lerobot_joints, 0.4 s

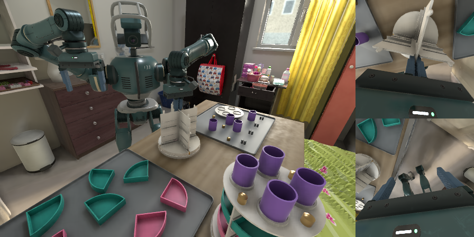R joints 135 40 -108 92 -56 102 -116, 429 -201 1068, -1 0 -100, -25 -97 0, 110. L joints 129 25 -123 88 -55 79 58, 492 132 956, 2 0 -100, 16 -99 1, 3. Torso joints 258. Base. Camera 1072 -52 1240, -85 27 -46, 29 96 2
{"right_j1.pos": 135.2, "right_j2.pos": 40.0, "right_j3.pos": -107.9, "right_j4.pos": 92.0, "right_j5.pos": -55.5, "right_j6.pos": 101.6, "right_j7.pos": -115.5, "right_grip.pos": 100, "left_j1.pos": 128.7, "left_j2.pos": 25.3, "left_j3.pos": -122.5, "left_j4.pos": 87.7, "left_j5.pos": -55.1, "left_j6.pos": 79.3, "left_j7.pos": 58.1, "left_grip.pos": 3, "t1.pos": 257.9, "forward.pos": 0.0, "left.pos": 0.0, "turn_left.pos": 0.0}

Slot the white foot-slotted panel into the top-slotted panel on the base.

{"right_j1.pos": 135.2, "right_j2.pos": 40.0, "right_j3.pos": -107.9, "right_j4.pos": 92.0, "right_j5.pos": -55.5, "right_j6.pos": 101.6, "right_j7.pos": -115.5, "right_grip.pos": 100, "left_j1.pos": 128.7, "left_j2.pos": 25.4, "left_j3.pos": -122.5, "left_j4.pos": 87.7, "left_j5.pos": -55.1, "left_j6.pos": 79.3, "left_j7.pos": 58.1, "left_grip.pos": 17, "t1.pos": 257.9, "forward.pos": 0.0, "left.pos": 0.0, "turn_left.pos": 0.0}
